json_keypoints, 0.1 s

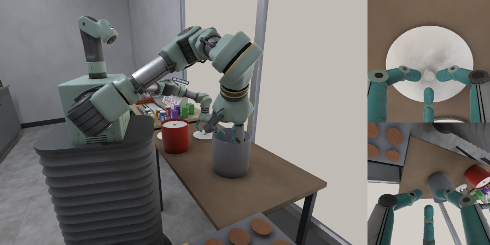R 428 -309 365, 17 47 -87, -14 88 45, 28, tips 0 -22 146, 19 11 147, -19 11 147. L 563 489 27, 0 0 -100, 11 -99 0, 30, tips 0 23 133, 20 -11 133, -20 -12 133. Base. Camera 229 -796 589, 13 93 -34, 99 -15 -3
{"right": {"points": [407.9, -365.7, 468.7, 431.6, -330.2, 354.0, 425.0, -288.0, 375.7], "thumb": [0.0, -21.8, 146.4], "index": [19.0, 11.2, 146.9], "middle": [-19.0, 11.2, 147.0]}, "left": {"points": [563.4, 489.0, 146.7, 566.0, 464.6, 26.6, 560.6, 514.2, 26.8], "thumb": [0.0, 22.7, 132.6], "index": [19.7, -11.2, 132.6], "middle": [-20.2, -11.8, 132.5]}, "base": [0.0, 0.0, 0.000]}

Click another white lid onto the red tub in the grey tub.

{"right": {"points": [408.1, -365.7, 468.5, 431.7, -330.4, 353.7, 425.0, -287.7, 375.7], "index": [19.3, 11.4, 147.0], "middle": [-19.3, 11.5, 147.1]}, "left": {"points": [563.9, 488.1, 143.6, 566.6, 463.6, 23.6, 561.2, 513.4, 23.7], "thumb": [0.0, 22.2, 132.2], "index": [19.3, -11.6, 132.7], "middle": [-20.2, -11.9, 132.4]}}
